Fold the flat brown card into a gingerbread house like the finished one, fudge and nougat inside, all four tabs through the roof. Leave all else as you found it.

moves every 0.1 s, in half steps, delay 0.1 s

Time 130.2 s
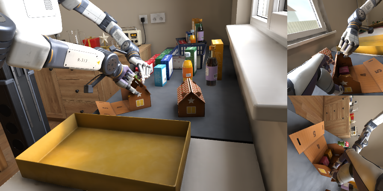C523 R483575442561576523465500594000t516532624i519543623m507545563r490543556l478542551e427507343 L485577466490585449443537573052t515499624i515408625m506456574r490460566l478461559e444515577

L503502492
L504504489
L504504489
L504504489t501498501
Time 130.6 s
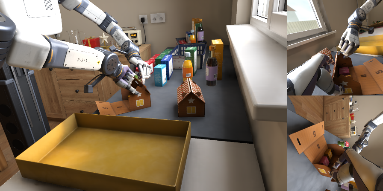C523 R483575442561576523465500594000t516532624i519543623m507545563r490543556l478542551e427507343 L486577465490585449443537573052t515500624i515409625m506456574r490460566l478461559e445516577

L502504488t500497501
L501502490i500500501
hold
Lt501493501i501500501
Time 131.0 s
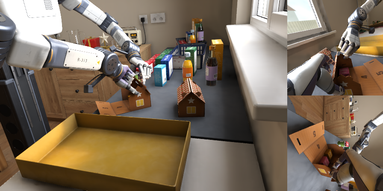C523 R483575442561576523465500594000t516532624i519543623m507545563r490543556l478542551e427507343 L486577464490585449443537573055t514502624i515408626m506456574r490460566l478461559e446517576

Lt501492501i501506500
L502504494t501491501i501508500m500500498r500499498l501500498
Lm500500497
Lt501491501m500500497r500500497l500500498
Lm500500497r500500498l500499498
L503502497r500499498
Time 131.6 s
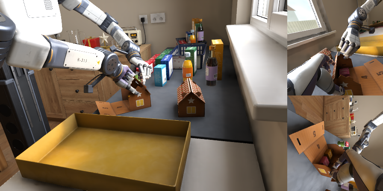C523 R483575442561576523465500594000t516532624i519543623m507545563r490543556l478542551e427507343 L486577464490585449443537573054t514502624i515410626m506456571r490459564l479461557e446517575

L506498500m500500498r500499498l500499498
L505498504m500500498r500499498
L502498507m500500497r500499497l500500498
hold
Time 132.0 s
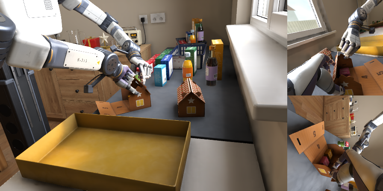C523 R483575442561576523465500594000t516532624i519543623m507545563r490543556l478542551e427507343 L487576464490585449443537574052t515501624i515413626m506456568r490459561l478460555e446516576

L502502501i500502500
L499504497t500496500i500501500m500500501r500501500
L495506496t500497500i500499500m500500502r500501502l501500501
Lt500498500m500500503l501500502
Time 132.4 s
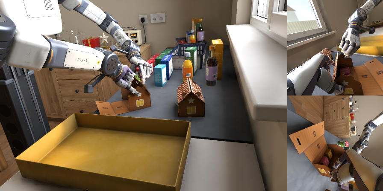C523 R483575442561576523465500594000t516532624i519543623m507545563r490543556l478542551e427507343 L486576465490585449443537573049t515499625i515414626m506456567r490458559l478460554e446516576

Lr500500503
Lt501499500i501500500m500500502l500501502
Lm500500502r500500502l500501502
Rt507518494i502488494 Lm500500502
Li501499500m500500502r500501502l500500501
Ll500500501
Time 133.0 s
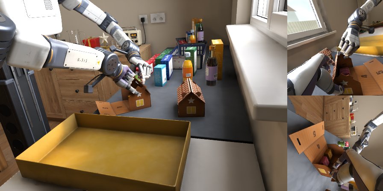C523 R483575442561576523465500594000t516532624i518543623m507545563r490543556l478542551e427507343 L486576465490585449443537573049t515499624i514412625m506456571r490459563l479461557e445516576

Lt501499500
L499504496m500500501
L500504494
L501504492
L501504492
L499504491
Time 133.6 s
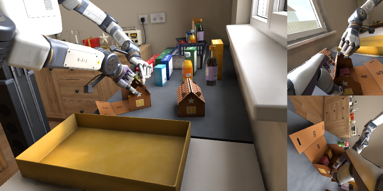C523 R483575442561576523465500594000t516532624i518543623m507545563r490543556l478542551e427507343 L486577464490585449443537573051t514500624i515412625m506456573r490460564l478461558e446516576

L499504489
Lt501497501
L501506492
hold
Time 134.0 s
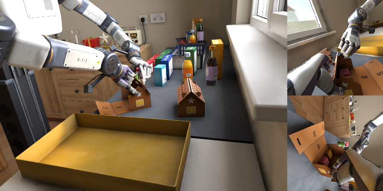C523 R483575442561576523465500594000t516532624i518543623m507545563r490543556l478542551e427507343 L486576464490585449443537573053t514502624i514412625m506456573r490460565l478461558e446517575

hold
hold
L501500496
L504496499
L503496503
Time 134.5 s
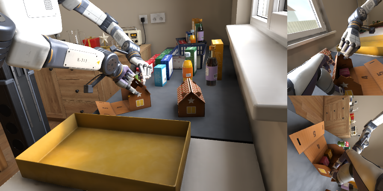C523 R483575442561576523465500594000t516532624i518543623m507545563r490543556l478542551e427507343 L486576463490586449443537573055t514504624i515412625m506456573r490460565l478461558e446517575

L500498506
L500500506
L501502503
L498504499
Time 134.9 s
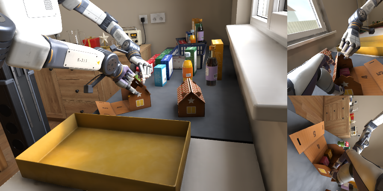C523 R483575442561576523465500594000t516532624i518543623m507545563r490543556l478542551e427507343 L486576464490585449443537573052t515501624i515411625m506456573r490460565l478461558e446516576

L495506496i500497500m500500501r500500502l500500502
Lt501497500
Lt501497500i500497500m500500501
hold
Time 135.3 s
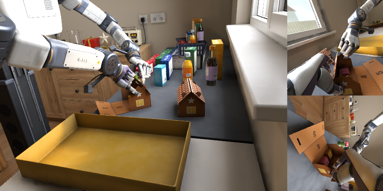C523 R483575442561576523465500594000t516532624i518543623m507545563r490543556l478542551e427507343 L486576464490585449443537573052t514500624i515410625m506456573r490460566l478461559e445516576

R503502499500500500500 L503502499
Lt501497500
R502504501
L500500500t501497500
hold
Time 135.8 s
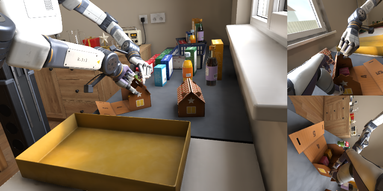C523 R484575442561576523465501594000t517532624i518543623m507545563r490543556l478542551e427507343 L486576464490585449443537573052t515499624i515407625m506456574r490460566l478461560e446516576

hold
L499502497
Rt504518494 Lt501497501i500501500
L497502497
Lt501496501
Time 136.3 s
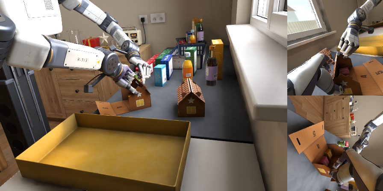C523 R484575442561576523465500594000t517532624i518543623m507545563r490543556l478542551e427507343 L486576464490585449443537573052t515499624i515407625m506456574r490460566l478461560e445516576

hold
Li501501500
Lt502496500
R500508500 Li501502500
R500514500 L497502495i501502501
R500514500 L498502493
R500514500 L499504491
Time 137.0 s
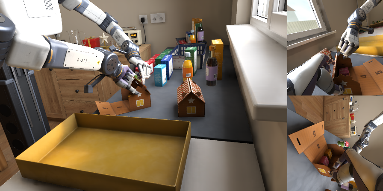C523 R484575442562575523465500594000t516532624i518543623m507545563r490543556l478542551e427507343 L486576464490585449443537573052t514499624i515407625m506456574r490460566l478461560e445516576

L501504492
L501504490t503494501
L499504489i502501500
L499504489
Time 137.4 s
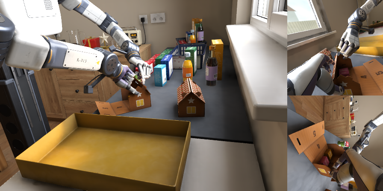C523 R484575442562575523465501594000t516532624i518543623m507545563r490543556l478542551e427507343 L486576464490585449443537573053t514500624i514409626m506456574r490460566l478461560e446517576

Lt503491501
hold
Lt504489501i502499500
hold
Lt504488501
Lt504488501
Lt504487501
L498504493498500499500
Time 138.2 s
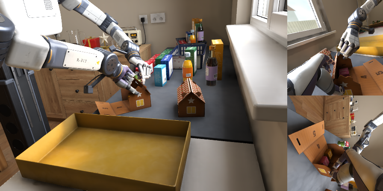C523 R484575441562575522465501594000t516532624i518543623m507545563r490543556l478542551e427507343 L486576463490586449443537573054t515501624i515409625m506456574r490460566l478461560e446517575

R502514501 L496504499t504486502
R502516501 L495506503i502500501
L494506500t504487501
L494506498
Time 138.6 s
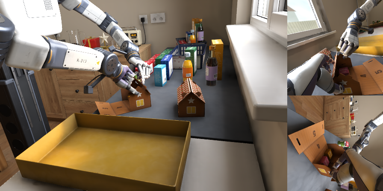C523 R484575441562575523465501594000t516532624i518543623m507545563r490543556l478542551e427507343 L485577464491586449443537573051t515496625i515405625m506456574r490460566l478461560e445516576

L495508496t503491500i502505501
L496508494
L494508492t503494500i502507501
Li501508501
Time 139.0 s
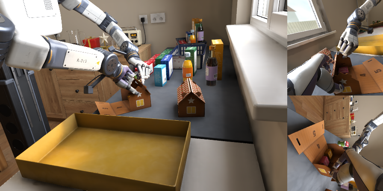C523 R484575441562575523465501594000t516532624i518543623m507545563r490543556l478542551e427507343 L485577465491585449443538573050t516494625i515403625m506456574r490460566l478461560e445516577

L494510494t502495501i501509501
Li501510501
Lt503496501
Li502511501
Lt502496500i502511501
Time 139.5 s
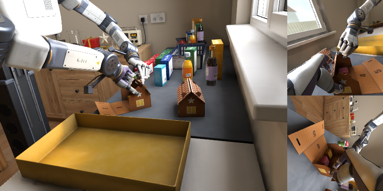C523 R484576441562575523465501594000t516532624i518543623m507545563r490543556l478542551e427507343 L485577464491585448443538573051t515497625i515405625m506456574r490460566l478461560e445516576

Li502512501
Lt502496500i502512501
Lt502499500i502510502
Lt502503500i502506502
L494510500t502504500i502505502
L495508503t501504500i501504501
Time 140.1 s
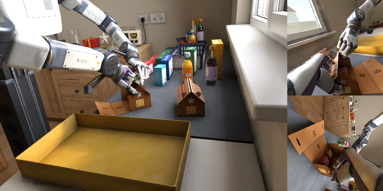C523 R484576441562575523465501594000t516532624i518543623m507545563r490543556l478542551e427507343 L484577464491585448443538573053t516499625i516406626m506456574r490460566l478461560e445516576

L494508504t499503500i501504501
L495508503t498502500i501504501
L495508503i501504501
Lt499501500
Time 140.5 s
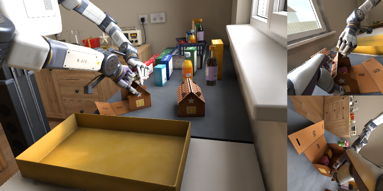C523 R484576441562575523465501594000t516532624i518543623m507545563r490543556l478542551e427507343 L484578465491585448443539573058t516503624i515403626m506456574r490460566l478461560e444516577

hold
hold
R500510500t503511497i501493497 L501504503
R500508500t501503499i500498499 L505502504
R501504503t500498500i500501500
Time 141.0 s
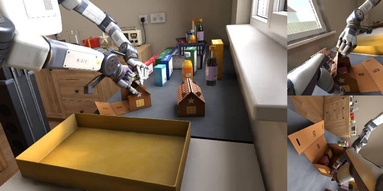C523 R484575441562575523465501594000t516532624i518543623m507545563r490543556l478542551e427507343 L483578465491585448443539573060t515504624i515403625m506456574r490460566l478461560e444516577

R497498501t501496500i500503501
R482480492t501495500i499508501m500500501r500499501l500500501
R461466485499500504500t500490500i497524502m500499505r500498504l500499504 Li500504501
R440468483494500511500t499494500i496524502m500499506r500499503l500499503 Li499501500
